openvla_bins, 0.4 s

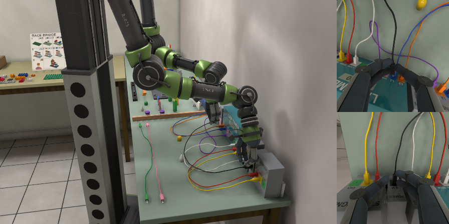R 283 178 1086, -1 87 50, -30 -48 83, 14, tips 0 -16 145, 12 15 146, -12 15 146. L 198 36 1336, 12 95 29, -29 -24 92, 5, tips 0 11 145, 12 -11 147, -12 -12 146. Base. Camera 1508, -2 -90 -44

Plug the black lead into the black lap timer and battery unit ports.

102 130 97 145 169 148 33 128 128 128 128 128 128 128 128 128 147 154 99 153 146 150 0 128 128 128 128 128 128 128 128 128 128 128 128
